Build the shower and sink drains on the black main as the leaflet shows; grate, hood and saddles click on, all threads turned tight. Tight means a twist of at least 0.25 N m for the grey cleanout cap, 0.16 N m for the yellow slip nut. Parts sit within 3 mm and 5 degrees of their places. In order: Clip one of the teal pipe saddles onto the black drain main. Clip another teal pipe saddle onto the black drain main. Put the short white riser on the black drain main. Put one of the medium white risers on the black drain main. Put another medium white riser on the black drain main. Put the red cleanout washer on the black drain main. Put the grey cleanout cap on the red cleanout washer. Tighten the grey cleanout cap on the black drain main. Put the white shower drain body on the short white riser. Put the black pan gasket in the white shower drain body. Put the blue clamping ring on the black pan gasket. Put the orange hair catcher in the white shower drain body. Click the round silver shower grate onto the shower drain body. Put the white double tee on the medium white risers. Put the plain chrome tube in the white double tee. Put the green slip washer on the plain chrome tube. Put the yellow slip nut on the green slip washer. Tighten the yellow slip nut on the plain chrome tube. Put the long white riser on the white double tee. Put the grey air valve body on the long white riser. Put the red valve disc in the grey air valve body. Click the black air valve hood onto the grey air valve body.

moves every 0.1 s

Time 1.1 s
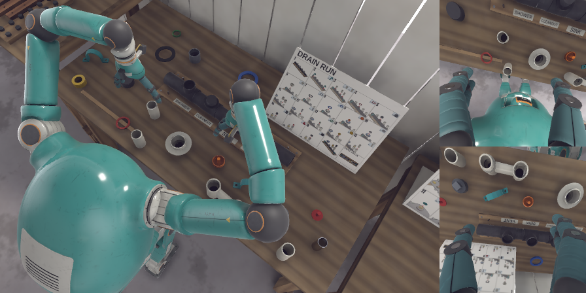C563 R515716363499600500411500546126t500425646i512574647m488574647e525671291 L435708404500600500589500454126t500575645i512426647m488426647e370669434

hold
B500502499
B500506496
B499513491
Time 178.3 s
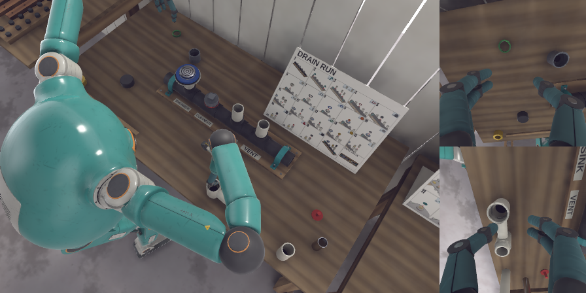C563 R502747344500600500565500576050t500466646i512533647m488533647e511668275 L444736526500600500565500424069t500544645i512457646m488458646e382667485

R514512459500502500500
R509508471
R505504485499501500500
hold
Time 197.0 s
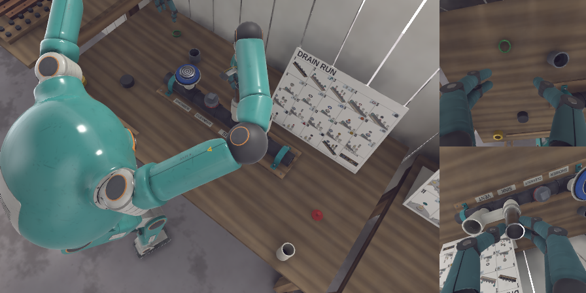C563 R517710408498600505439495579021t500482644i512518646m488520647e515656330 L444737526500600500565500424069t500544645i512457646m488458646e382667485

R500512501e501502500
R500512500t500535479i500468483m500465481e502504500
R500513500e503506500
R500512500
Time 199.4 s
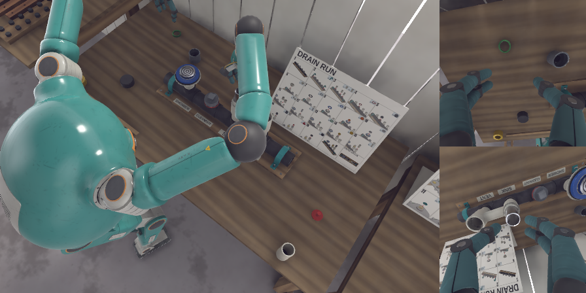C563 R516705408498600505439495579040t500471645i512528647m488528647e514654330 L444736526500600500565500424069t500544645i512457646m488458646e382667485

R501484491e497491493 L503517508
R500492475499500499500e501493476 L505528513t500499500i500501500m500501500
R500508459e506499460 L507536516t500496500i500503500m500503500
R501519451 L508540518t500498500m500502500
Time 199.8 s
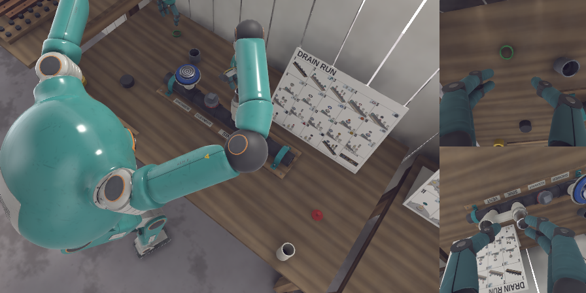C563 R517702398499600504439497579040t500471645i512528647m488528647e514652321 L446748531500600500565500424062t500540645i512461646m488461646e389672486

R501523450499500500500 L507539518500500500500t500496500i500503500m500503500
R500524451 L505531514t500499500i500501500m500501500
R500524451499500500500 L504521510
R500524449 L502510505t500501500
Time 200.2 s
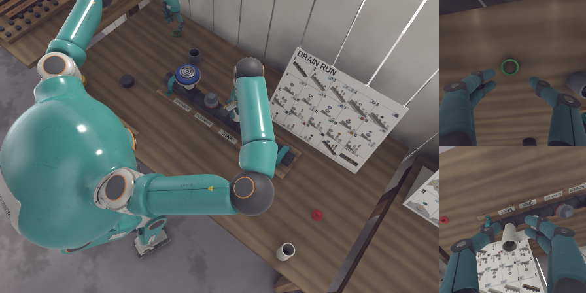C563 R517713376499600503439497579040t500471645i512528647m488528647e516658299 L448761537500600500565500424057t500537645i512463646m488463646e398683486

R501524449499500500500e492513452 L500503502
R501524450498500500500e488511453 L500500500
R500524451
R500524451499500500500
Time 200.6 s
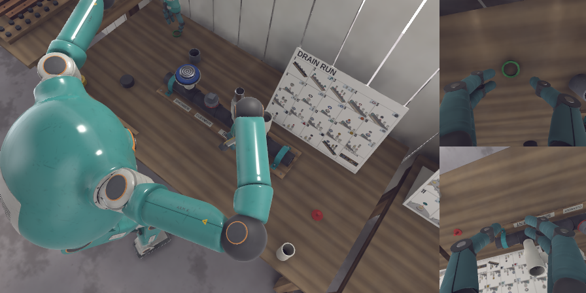C563 R517723354499600502439498579040t500471645i512528647m488528647e511664278 L448762538500600500565500424057t500538645i512463646m488463646e398684486

R501524450
R501523451498500499500
R501522454
R500518464
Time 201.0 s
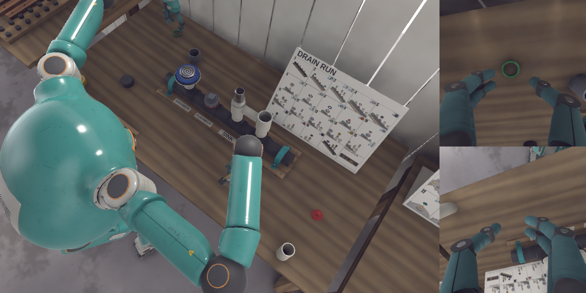C563 R517733333500600501439499579040t500471645i512528647m488528647e500671259 L448762538500600500565500424058t500538645i512463646m488463646e398683486

R500512474
R500506487
hold
hold
